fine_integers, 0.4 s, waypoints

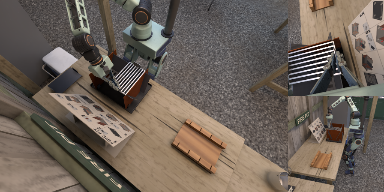R 422 124 208, -6 45 -89, 100 6 -3, 2. Base. Camera 669 452 906, -38 -22 -90, -60 80 6
42168,12384,20771,-18897,-19936,-4181,239,0,0,0

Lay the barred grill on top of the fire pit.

42171,12395,20426,-18882,-19843,-4043,0,-5,8,0
